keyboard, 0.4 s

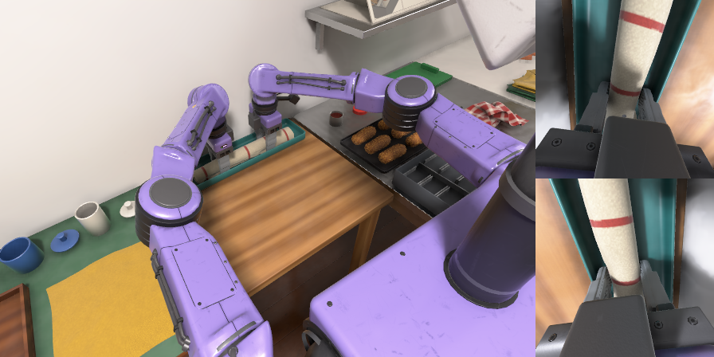R -48 575 728, -6 99 8, -56 -10 82, 42. L -176 575 641, -6 99 9, 56 10 -82, 43. Base. Camera 1399, -5 71 70, 100 7 0

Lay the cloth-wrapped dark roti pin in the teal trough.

R> d3 r36 s2 L> d2 r37 s4
